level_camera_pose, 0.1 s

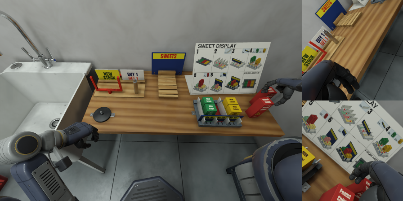R 568 460 385, 0 100 0, -12 0 99, 65, tips 15 7 125, 24 87 126, 6 87 125, -10 40 66, -21 39 60. L -247 513 189, 0 100 0, -51 0 -86, 14, tips 15 -32 124, 24 -61 126, 7 -60 125, -10 -40 66, -22 -40 59. Base. Camera 615, 0 78 62, 100 0 0
R642615346500600500488500599065t500500500i500500500m500500500r500500500l500500500 L438628297500600500449500414014t500500500i500500500m500500500r500500500l500500500 B500500500

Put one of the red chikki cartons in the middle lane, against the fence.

R642616346500600500488500599061t500503500i500497500m500496500l501501500
